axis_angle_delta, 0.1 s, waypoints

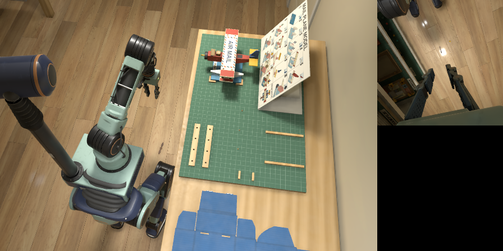R 496 8 663, 0 0 -100, 4 100 0, 36. Base. Camera -475 -480 2176, 48 14 -87, 27 -96 -1

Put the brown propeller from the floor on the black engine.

position: 0.0 0.0 -1.9; rotation: 0.00 -0.07 1.00 0.4
base: 0.0 0.0 0.0
